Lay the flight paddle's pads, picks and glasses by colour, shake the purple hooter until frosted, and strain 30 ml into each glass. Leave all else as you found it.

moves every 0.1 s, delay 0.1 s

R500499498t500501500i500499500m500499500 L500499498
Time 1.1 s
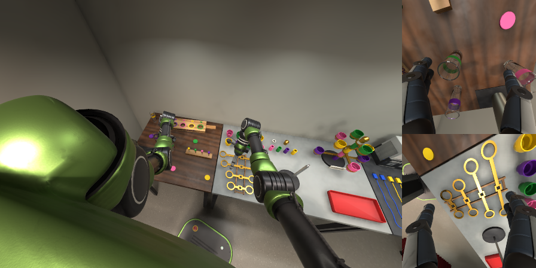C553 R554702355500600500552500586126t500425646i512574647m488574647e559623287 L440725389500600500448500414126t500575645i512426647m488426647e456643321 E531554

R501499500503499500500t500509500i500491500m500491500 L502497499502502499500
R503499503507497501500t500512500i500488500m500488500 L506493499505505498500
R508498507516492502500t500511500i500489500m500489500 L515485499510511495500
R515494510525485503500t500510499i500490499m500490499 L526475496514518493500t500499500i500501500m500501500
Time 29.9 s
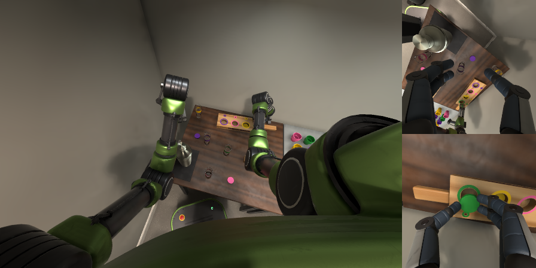C560 R596702390500600500400500492028t500477645i512522646m488522646e560645303 L475641360500600500473500596056t500537646i512465646m488465646e460640280 E485560

R499520500t500506499i500495499m500495499
R500513499t500502500i500498500m500498500
R500506499t500499500i500501500m500501500
Rt500498500i500502500m500502500
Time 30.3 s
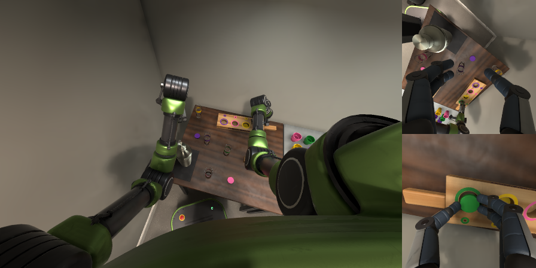C560 R596709390500600500400500492029t500476645i512522646m488523647e560645304 L475641360500600500473500596056t500537646i512465646m488465646e460640280 E485560

Rt500497500i500504500m500503500
Rt500497500m500503500
Rm500503500
Rt500498500i500502500
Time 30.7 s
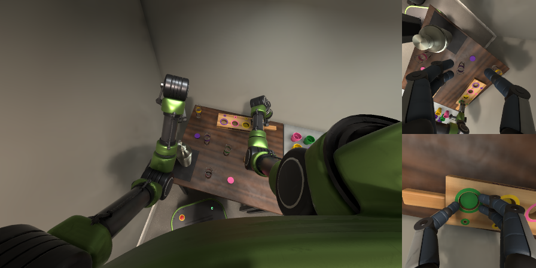C560 R596710390500600500400500492035t500473645i512526646m488526647e560645304 L475640360500600500473500596056t500537646i512465646m488465646e460640280 E485560

hold
Rt500499500m500501500
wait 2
R498491497t500497500i500503500m500503500
R495484492500499500500
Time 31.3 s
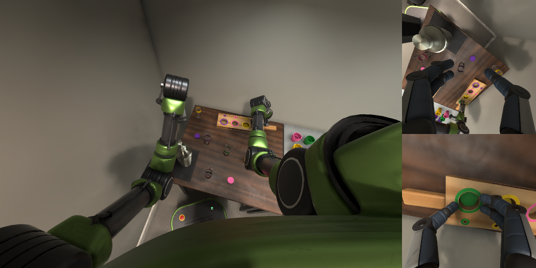C560 R596710390500600500400500492039t500471645i512528646m488528647e560645304 L475641360500600500473500596056t500537646i512465646m488465646e460640280 E485560

R487477478500498500500
R477475462500497500500
R470475450500496500500
R466477443500495500500
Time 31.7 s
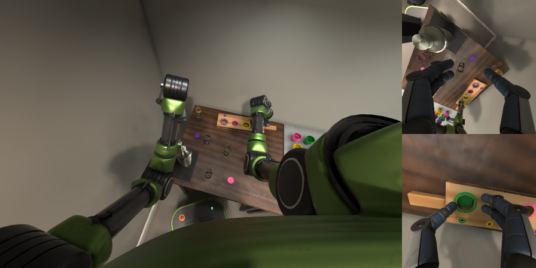C560 R593704384500600500401500490044t500469645i512530647m488530647e558648297 L475641360500600500473500596056t500537646i512465646m488465646e460640280 E485560

R465479440499494500500
R464481439499493500500
R463483439499493500500
R463485439499492500500
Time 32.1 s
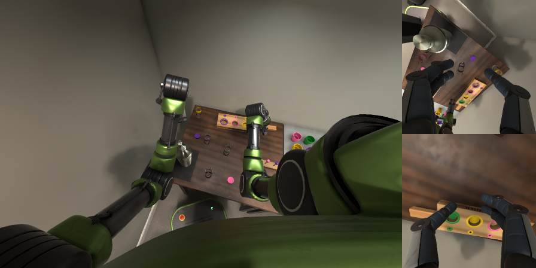C559 R582697366500600500401501484045t500469645i512530647m488530647e553654278 L476640360500600500473500596056t500537646i512465646m488465646e460640280 E485560

R463487438499492500500
R464489438500492500500
R464492438500492501500
R464494438500492501500
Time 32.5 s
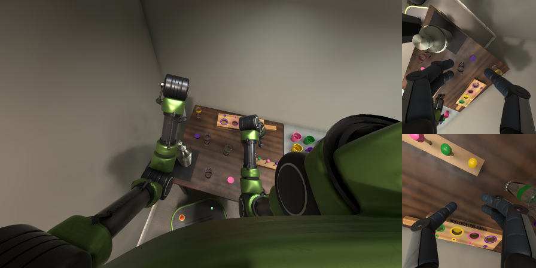C559 R570692346501600500403501475045t500469645i512530647m488530647e551656257 L476641361500600500473500596056t500537646i512465646m488465646e460640280 E485560

R463498438499492501500
R463501438499493500500
R463507438499493500500
R465513440499494500500
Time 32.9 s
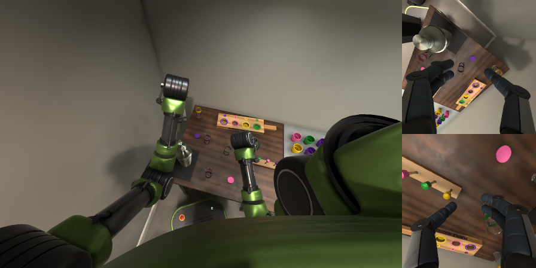C559 R558691326501600500406501466045t500469645i512530647m488530647e555652236 L476641361500600500473500596056t500537646i512465646m488465646e460640281 E485560

R468522444500494501500
R472530451500495501500
R479531463500496501500
R487528476
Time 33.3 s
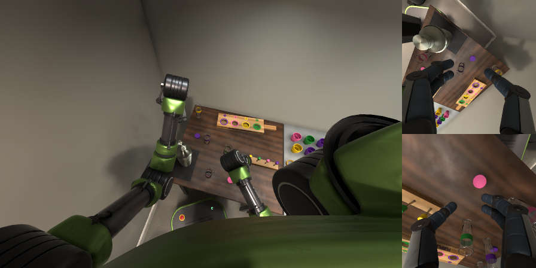C559 R547697308501600500408501460045t500469645i512530647m488531647e570646224 L476640361500600500473500596056t500537646i512465646m488465646e460640281 E485560

R493518488
hold
hold
R499500498
